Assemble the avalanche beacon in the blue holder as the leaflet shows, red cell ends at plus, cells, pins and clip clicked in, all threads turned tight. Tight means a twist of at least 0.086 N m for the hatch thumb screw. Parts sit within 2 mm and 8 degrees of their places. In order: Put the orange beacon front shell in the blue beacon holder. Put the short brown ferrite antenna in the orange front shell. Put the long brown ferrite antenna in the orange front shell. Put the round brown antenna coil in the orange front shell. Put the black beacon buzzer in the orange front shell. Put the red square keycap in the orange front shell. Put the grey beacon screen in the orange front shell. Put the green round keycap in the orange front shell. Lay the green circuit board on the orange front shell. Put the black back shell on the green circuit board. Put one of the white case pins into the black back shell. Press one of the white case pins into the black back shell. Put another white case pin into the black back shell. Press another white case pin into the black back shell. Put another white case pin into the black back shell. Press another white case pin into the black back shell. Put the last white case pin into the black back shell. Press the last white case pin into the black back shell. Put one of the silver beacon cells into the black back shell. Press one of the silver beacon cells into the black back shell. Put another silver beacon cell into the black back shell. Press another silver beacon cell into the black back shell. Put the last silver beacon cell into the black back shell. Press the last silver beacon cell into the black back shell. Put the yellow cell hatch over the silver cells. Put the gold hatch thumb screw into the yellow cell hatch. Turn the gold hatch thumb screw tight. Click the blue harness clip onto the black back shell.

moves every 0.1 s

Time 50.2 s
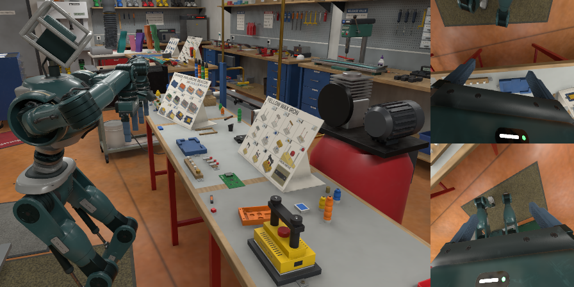C521 R426600535500600500501500400110e414556461 L422606608500600499498501600110e405559682

hold
B503499497
B509496488
B518492476
B527489464
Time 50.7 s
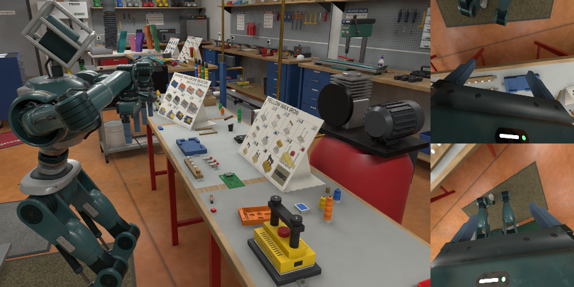C521 R429600528500600500496500400110e414556456 L429606602501600499503501600110e413559678

B535485453
B541481444
B547478437
B551477431
B554475426
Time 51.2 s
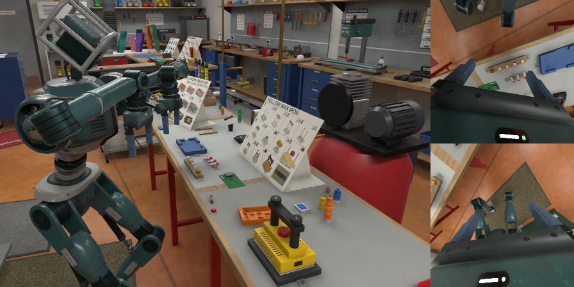C521 R443600497500600500473500404110e411556432 L460606569500600499527501596110e458559649

B555474425
B555473424
B553474427
B551476430
B547479436
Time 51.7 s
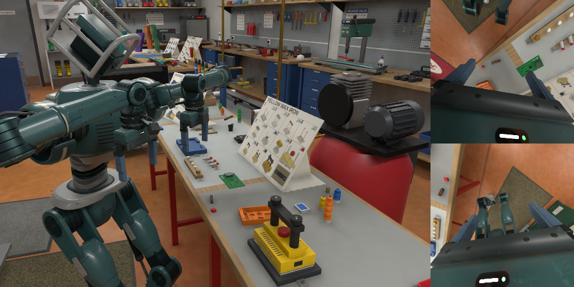C521 R448600456500600500447500415110e399556403 L484606521500600499552501585110e506559597

B542481443
B535484452
B527488463
B519492473
B511496485
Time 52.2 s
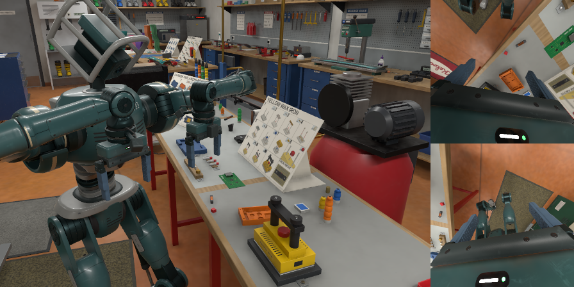C521 R446600435500600500435501424110e388556388 L491606493500600500565500576110e526559561

hold
hold
hold
hold
hold
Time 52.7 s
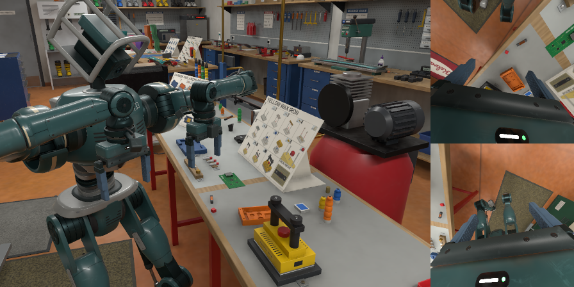C521 R446600435500600500435500424110e388556387 L491606493500600499565501576110e527559560

L506504499500497500500
L515510498500492500480
L528518497500485500500
L539525495500479500500
L546529494500476500500
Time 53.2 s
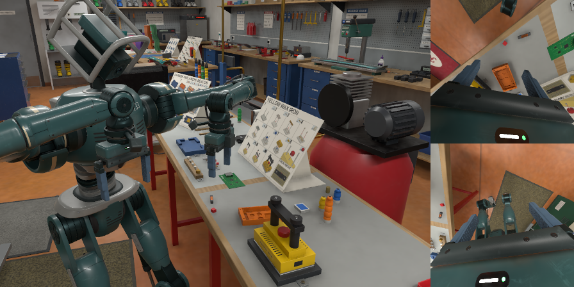C521 R446600435500600500435500424110e388556387 L506615491499600499543501590090e528564563

L549532493501474500500
L549534493501474499500e502513500
L547535493500476499500e502511498
L543536494500477499500e502512495
L538537495500480499500e502513493
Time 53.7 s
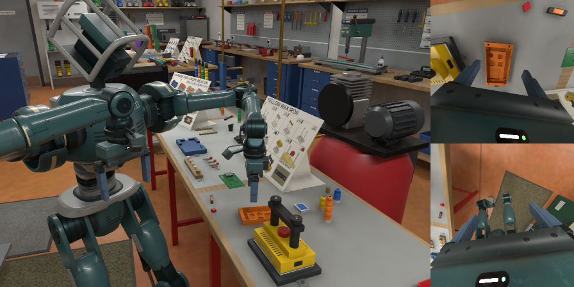C521 R446600435500600500435500424110e388556387 L531634487499600501498499600090e529571562

L527533496500486499500e502513492
L515527497499492499500e501509495
L507518498499496499500
L502509499
hold
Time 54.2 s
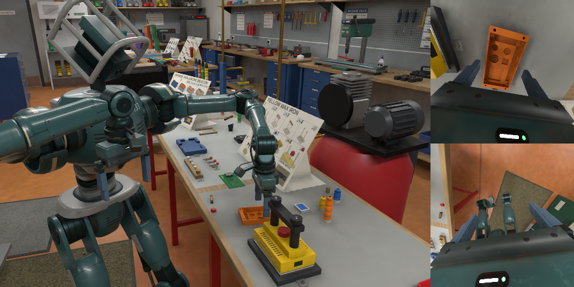C521 R446600435500600500435500424110e388556387 L537645486500600500486500599090e529576560

L499501500
hold
hold
hold
L501503499
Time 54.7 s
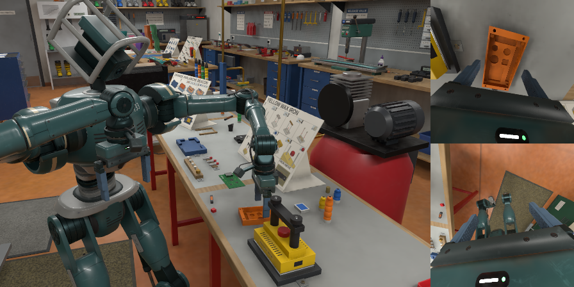C521 R446600435500600500435500424110e388556387 L537645486500600500487500599090e529576560

L502506499500501501500
L502512499
L501515499
L500513500
L500509500
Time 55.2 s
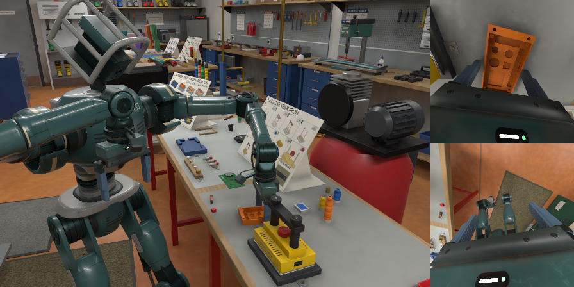C521 R446600435500600500435500424110e388556387 L538651485499600500488500599090e529579558

hold
hold
L500500500500500500460
L500500500500500500460
L500500500500500500460
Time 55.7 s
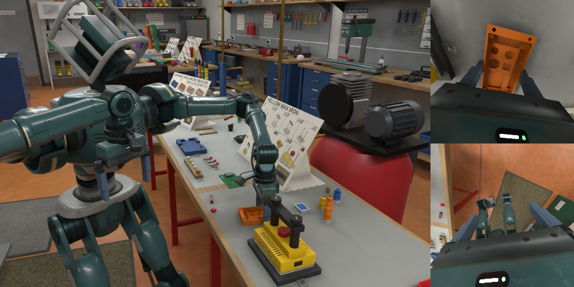C521 R446600435500600500435500424110e388556387 L538652485499600500487500599076e529579558

L500500500500500500460
L500500500500500500490
L500500500500500500490
L500500500500500500490
hold
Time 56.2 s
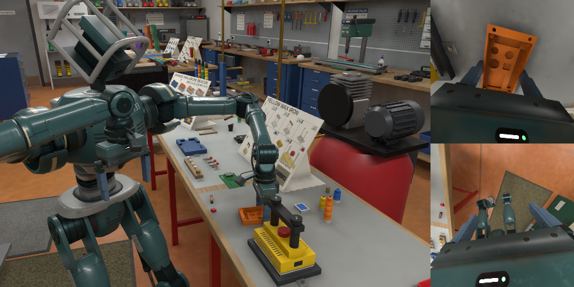C521 R446600435500600500435500424110e388556387 L538652485499600500488500599076e529579558

hold
hold
hold
L500493501
L498484502
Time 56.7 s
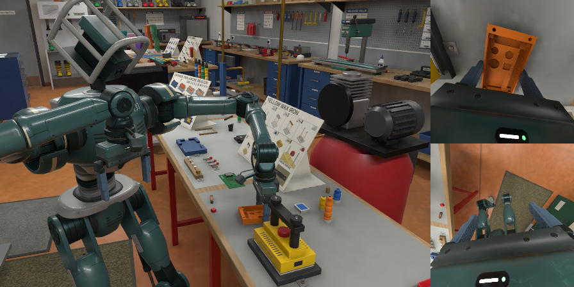C521 R446600435500600500435500424110e388556387 L538651486499600500488500599076e529579558

L492474511500499500500
L485469522500498500500
L477473534500496500500
L470482542501495500500
L469490543501496500500
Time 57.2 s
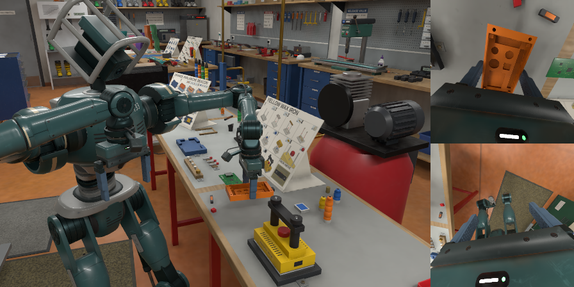C521 R446600435500600500435500424110e388556387 L526637502500600500482500598076e525575575

L472494539500496500500e482499540
L480497529500497501500
L487500518501498501500
L493501509
hold
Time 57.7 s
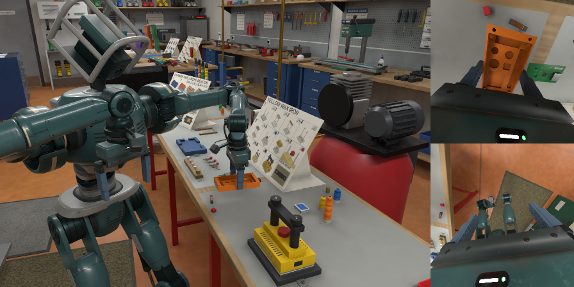C521 R446600435500600500435500424110e388556387 L518637514500600500478500598076e519575588

hold
hold
B499500502
B499500509
B500500518
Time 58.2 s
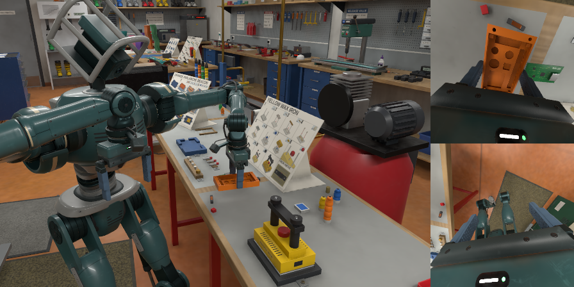C521 R447600436500600500436500423110e389556387 L518636516500600500476499597076e518575590

B500500527
B500499535
B499499544
B499499552
B499499558
